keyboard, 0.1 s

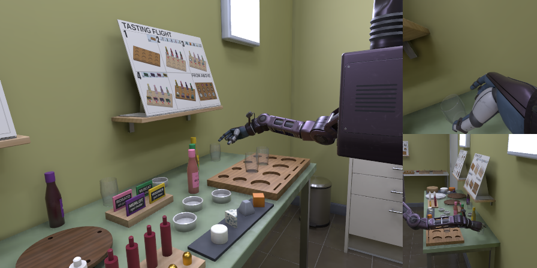R 96 245 1158, -77 53 -36, -42 0 91, 48, tips 13 -2 104, 13 81 105, 5 37 62, -9 34 55, -18 32 50. Base. Camera 1178, -1 18 98, 100 4 0

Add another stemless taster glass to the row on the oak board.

> a6 f4 s3
